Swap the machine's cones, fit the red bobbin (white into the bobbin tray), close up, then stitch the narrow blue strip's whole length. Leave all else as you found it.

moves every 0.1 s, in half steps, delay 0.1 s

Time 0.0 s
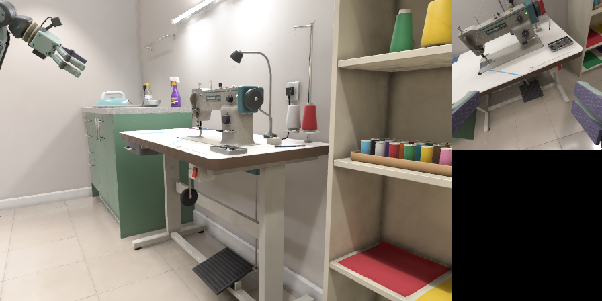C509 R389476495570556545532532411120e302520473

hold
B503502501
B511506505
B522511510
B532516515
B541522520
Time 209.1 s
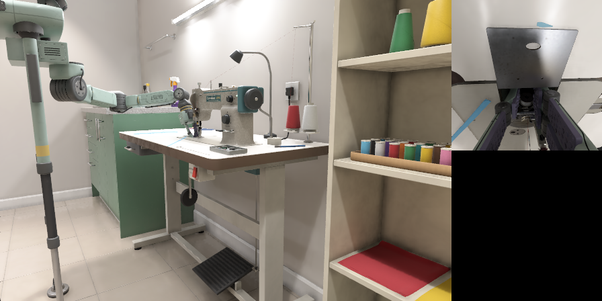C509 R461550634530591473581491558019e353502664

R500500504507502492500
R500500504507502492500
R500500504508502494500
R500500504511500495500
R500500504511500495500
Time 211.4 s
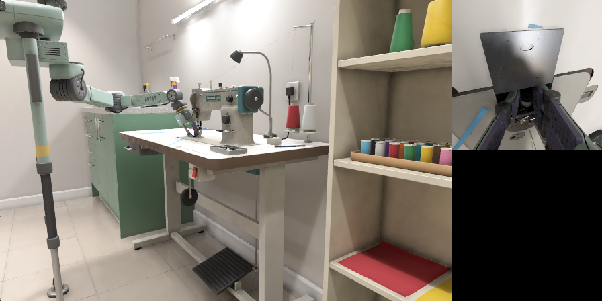C509 R461550635543589485579470553019e347503665

R500500500502502495500
R498500501503502497500
R501500502501500497500
R501500502
hold
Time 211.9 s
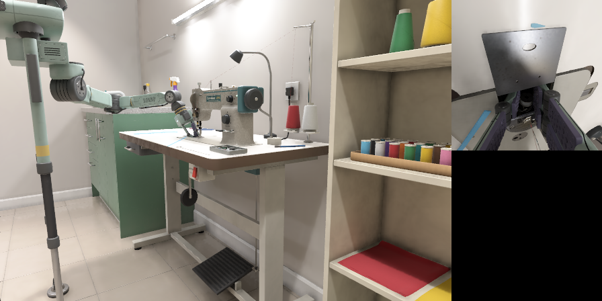C509 R461550635546588486579466552019e345504665

hold
R499498503508498503500
R500498504514494507500
R499498503514494507500
R499498503509496505500
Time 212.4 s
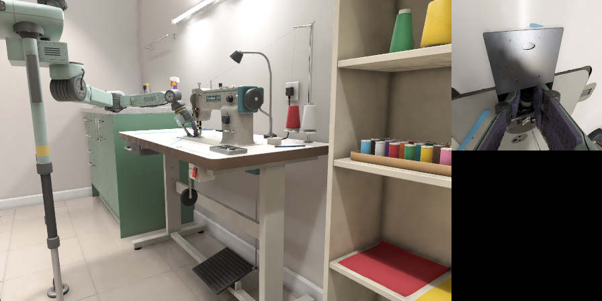C509 R461550635545589492578466552019e347501665

R499496503509496505500
R499498503509496505500
hold
hold
R499496503501500502500
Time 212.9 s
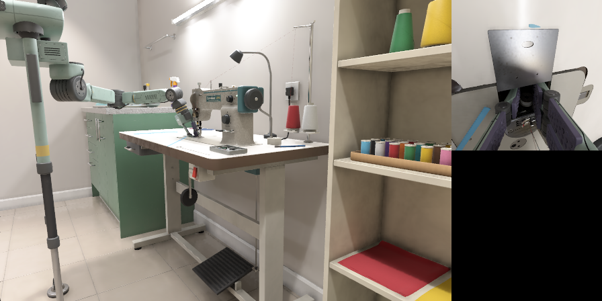C509 R461549636541591500578465552019e350497665

R499492503
R499486503498500501500
R496484502495502498500
R496484502492504497500
R496482502488504499500
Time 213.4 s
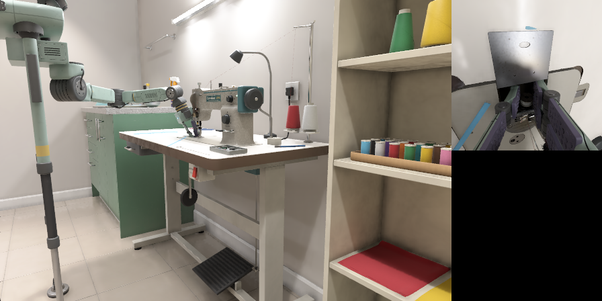C509 R460547636540591498578466552019e350496665

R492474506482502508500
R488468508479502516500
R492476506486502513500
hold
hold
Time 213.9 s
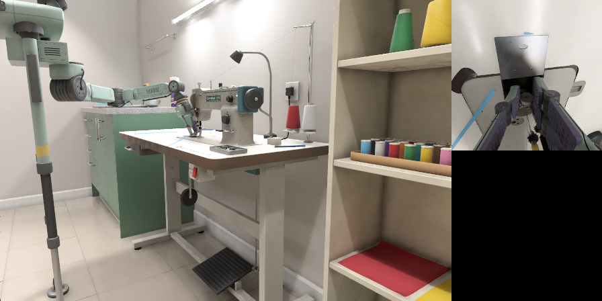C509 R458540638534593484582479554019e349495665

hold
R490474502
R474448501499500498500
R453436484495504494500
R438440460491510489500
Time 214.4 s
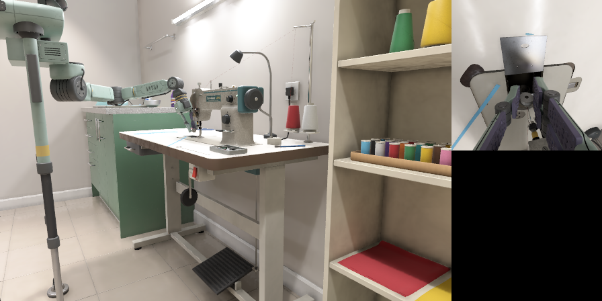C509 R455535638534593484581479554019e347492666

R445448435495522485500
R463458413506534480500e474512501
R490472399518546477500
R510482395527556473500
R519488395531558471500
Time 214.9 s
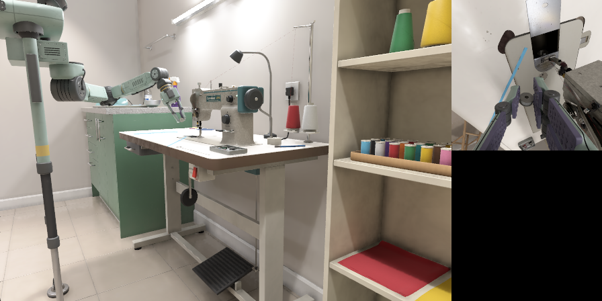C509 R445522619544587477588464532019e338493667

R520488393533556470500
R521488390533558470500
R522488392533558470500
R525492395533556472500
R525494395535554471500
